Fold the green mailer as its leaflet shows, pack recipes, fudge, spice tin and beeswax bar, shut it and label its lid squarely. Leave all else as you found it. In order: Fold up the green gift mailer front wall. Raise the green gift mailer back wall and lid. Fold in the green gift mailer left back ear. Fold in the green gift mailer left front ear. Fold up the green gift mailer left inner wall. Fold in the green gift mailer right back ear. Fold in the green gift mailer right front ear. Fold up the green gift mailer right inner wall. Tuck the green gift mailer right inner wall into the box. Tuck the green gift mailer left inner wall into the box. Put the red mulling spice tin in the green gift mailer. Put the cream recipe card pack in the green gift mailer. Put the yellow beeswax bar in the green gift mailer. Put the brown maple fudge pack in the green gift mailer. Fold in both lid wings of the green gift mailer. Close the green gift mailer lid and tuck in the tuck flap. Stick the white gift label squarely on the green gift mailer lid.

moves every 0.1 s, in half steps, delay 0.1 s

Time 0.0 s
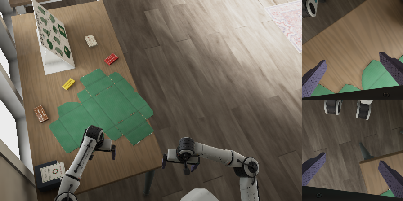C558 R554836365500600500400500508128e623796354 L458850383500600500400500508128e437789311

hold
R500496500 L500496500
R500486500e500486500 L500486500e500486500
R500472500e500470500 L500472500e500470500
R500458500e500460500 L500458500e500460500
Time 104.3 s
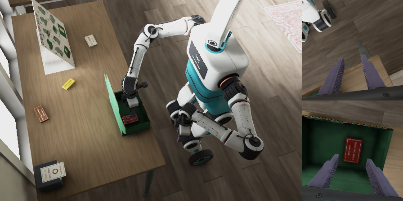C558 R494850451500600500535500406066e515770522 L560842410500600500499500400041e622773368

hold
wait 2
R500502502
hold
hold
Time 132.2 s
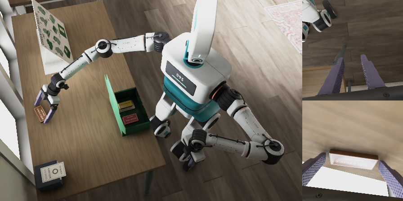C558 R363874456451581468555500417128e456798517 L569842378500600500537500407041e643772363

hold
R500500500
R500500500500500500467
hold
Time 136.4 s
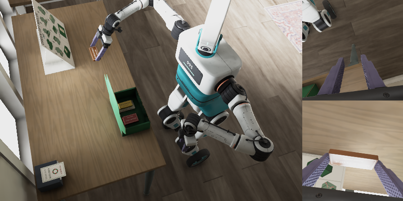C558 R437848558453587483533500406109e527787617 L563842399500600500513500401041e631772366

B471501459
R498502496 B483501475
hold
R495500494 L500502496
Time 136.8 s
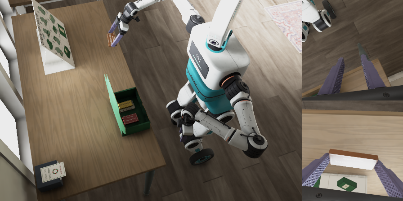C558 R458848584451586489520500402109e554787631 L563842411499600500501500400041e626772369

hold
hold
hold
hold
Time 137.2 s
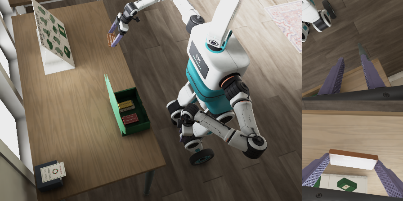C558 R457848583451587490520500402109e553786631 L563842410500600500501500400041e626773369

hold
R523498451500498502500
R543498404498494504500
R553498383499492506500
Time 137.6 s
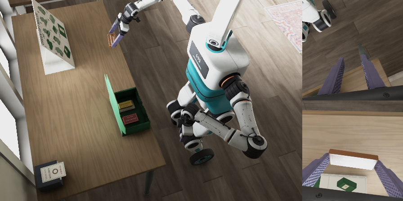C558 R459848579451586489521500402109e553786631 L563842410500600500501500400041e626773369

R551498383498492504500
R551498385498492504500
R551498385496492504500
R553498385496492504500e435488457
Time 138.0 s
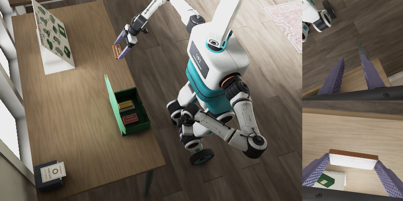C558 R470847554448584487526501403109e545785627 L563842410500600500501500400041e626773369

R551498385496492504500e425484446
R549500386498492504500e415486429
R547500386498494502500e411490410
R545498384498496502500e411490393
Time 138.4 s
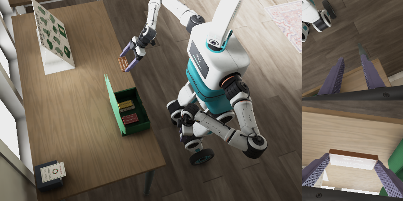C558 R482847529445582482531500405109e529783615 L563842410500600500501500400041e626773369

R543500382498496502500e418492383
R541502383e429496371
R539502383e444498364
R539502381498496500500e462502359
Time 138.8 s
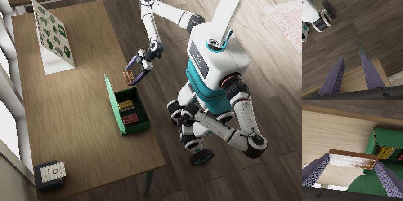C558 R491847504444581481533500406109e511781589 L563842410500600500501500400041e626772369

R537500381e476504364
R539500381e489502366
R539502381
R537500381
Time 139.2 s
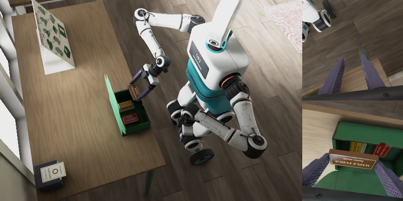C558 R499848478445581480534500406109e505781558 L563842410500600500501500400041e626773369

R536500389
R524500431
R507500477
hold
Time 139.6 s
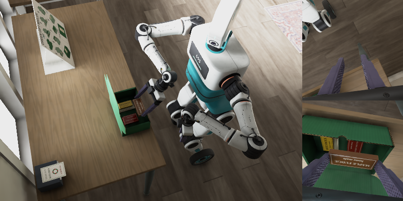C558 R506848456445581480534500406109e508784535 L563842410499600500501500400041e626773369

hold
hold
R500500500502500500500
R485520496e500504498
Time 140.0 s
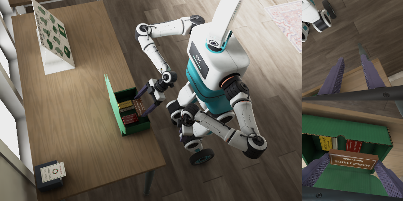C558 R506848456445581479535500406109e508784536 L563842410500600500501500400041e626773369

R462554486e500522500
R445582478e502542498
R439588477e504548496
R447574480e504538498
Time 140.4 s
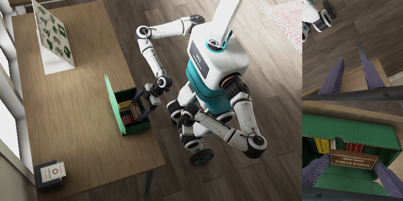C558 R499858453445581480534501406109e508789535 L563842410500600500501500400041e626772369

R464556486498498500500e504532498
R481530492498498500514e502516500
R494512497500500500511
hold
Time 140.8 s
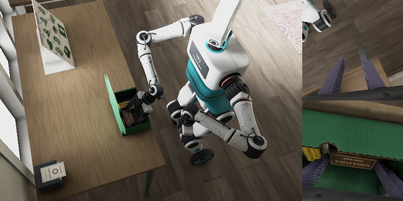C558 R491871450445581479535500406109e509795534 L563842410499600500501500400041e626773369

hold
hold
hold
R500500500
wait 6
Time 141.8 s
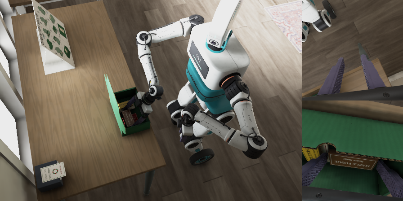C558 R490871450445581480535500406120e509795534 L563842410500600500501500400041e626773369

R521466508 L470484505515480490500
R544432515 L439470513528460481500
R553420520e493456511 L423462517533452476500
R553422522500500500500e495452507 L425462517533450476500
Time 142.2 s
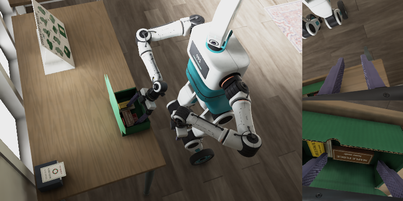C558 R496862452445581479535500406120e508792535 L554838412508599514520512403041e619770370

R555420520e498454500 L425460515533450476500e464496506
R547424525502496500487e497458510 L423460515534452478500e434494518
R499436544504476498500e483460576 L419460515533452476500
R450454570506454495474e478470643 L417460516533452476500
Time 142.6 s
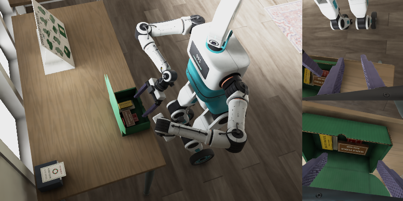C558 R507845457446581477539500408120e508782537 L538829415515589543557528423041e604767373

R427462583506442495500e491478680 L417460516534450478500
R427462583506440495482 L419458513534450478500
R431460578506442495500 L421458511532452478500e451532516
R431462578507444495487 L419460511532454478500e455544515
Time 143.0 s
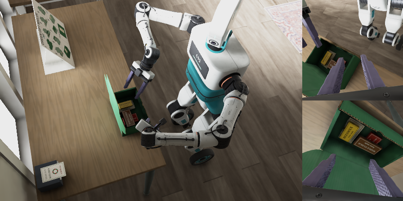C558 R491836475462584461573501432081e506777571 L520820418509572569585530457041e591769378

R431462578508444497500 L419460509532454478500e462546517
R433462580506442497487 L418460507532452478500e465546514
R433464582506442497500 L416458508532452478500e474544515
R431466582506442497489 L412458508534450478500e475540513
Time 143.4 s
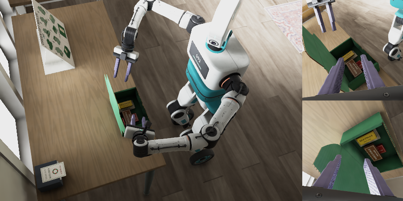C558 R476828492483586453595501468055e513777593 L502811420493554584598520496041e581778381

R434472570508442497500 L412460506534450478500
R436480554508444497500 L414460504534452478500
R444502523506450499500 L442472501522468485500
R451520492506456501500 L476488499509486495500
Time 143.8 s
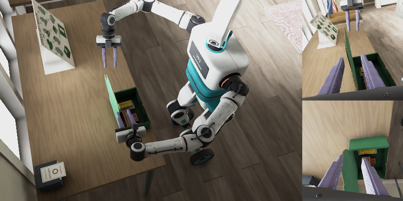C558 R462822506505588453600499509044e512778591 L484802422470535588595500532041e576784384

R453532475506460501500
R463526476504468502500 Le498524502
R482516488504484502500 Le496522504
R496506496 Le494522505
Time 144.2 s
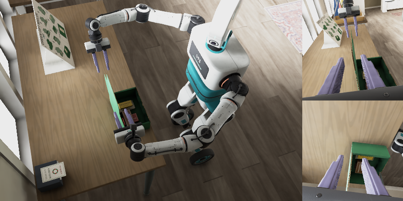C558 R453827502518589458594498535044e505779570 L483801421467534588594498535041e577785384

Le494522505
Le494522505
Le494522505
hold
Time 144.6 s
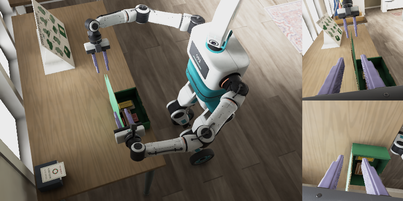C558 R453828502517590459594498535044e505779568 L483801421467534588594499535041e577785384

L500502500
R502502496500500500495 L498502504500500500496
R509510475 L493510523500500498500e494514505
R520522449500500500480 L483518544500500498484e491524509
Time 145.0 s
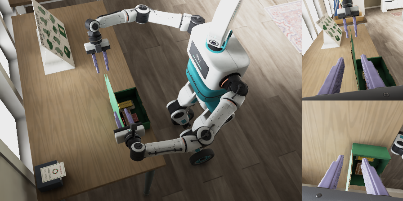C558 R453828501517590459594498535044e505779568 L483802422467534588594498535041e576788385

R525530435 L476522557e489528513
R527532435502500498476 L477522559500500500476e487522514
R517522456 L486514540e491510507
R506508483 L496506515
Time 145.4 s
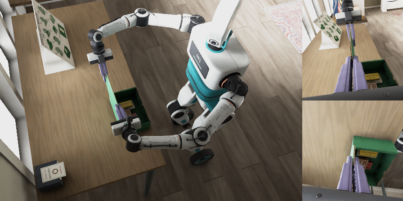C558 R458834489518590460594497535002e505781563 L478806433468534588594498535003e574793387

R505506487498498500500
L497506512500500502500
L504510514492500521500
L512512517483502544500
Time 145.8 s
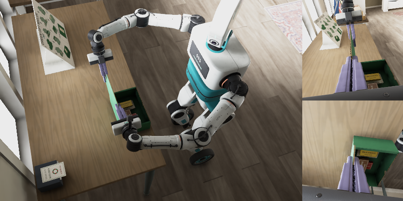C558 R458834489517590461594497535002e505781562 L479806433466534588593501536002e574793387

L516516518479502559500
L516520518477502561500
L514522518477502561500
L512524517477502561500e556536481
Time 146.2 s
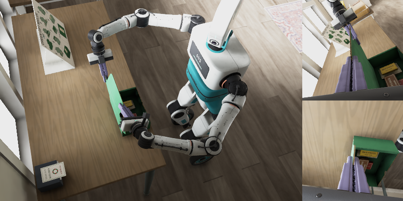C558 R458834489517590461594497534002e505781562 L483807435452530582584544532002e587800379

R507506487 L510526517477500561500
L510526517477500561500
L506528515477500561500
L504528514477500561500
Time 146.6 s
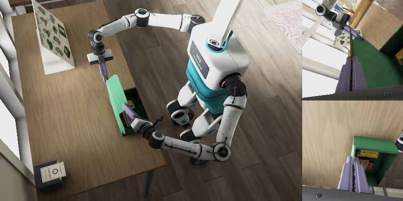C558 R458834489517590460594497534002e505781562 L487810436440519578554581521002e599808376

L500528514475500561500
L497526512475500561500
L495526511477500561500
L493524511477500559500e501564540
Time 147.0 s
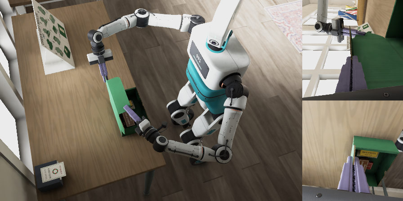C558 R458834489517590460594497534002e505781562 L488815437435504576512599504002e605822379

L491522511477498561500e493560545
L489522511477498561500
L489522509477498561500
L491520511480498557500
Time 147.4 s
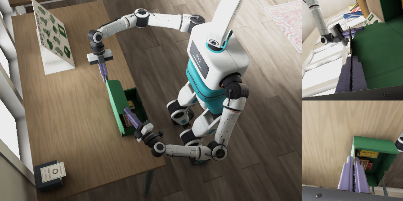C558 R458834489517590460594497534002e505781562 L488821436437489577468594488002e605835389

L493506513494498519500
L498488514511500475500
L500480514519500452500e517462456
L500478514520500447500e514450450
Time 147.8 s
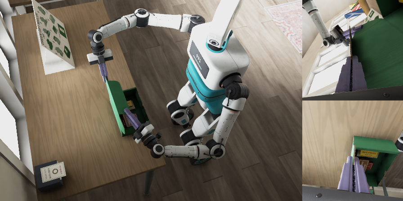C558 R458834489517590460594497534002e505782562 L488821436437488577466593487002e604838392

L499480512522500447500
L497482512522502447500
L495482511522502445500
L493482513524502443500
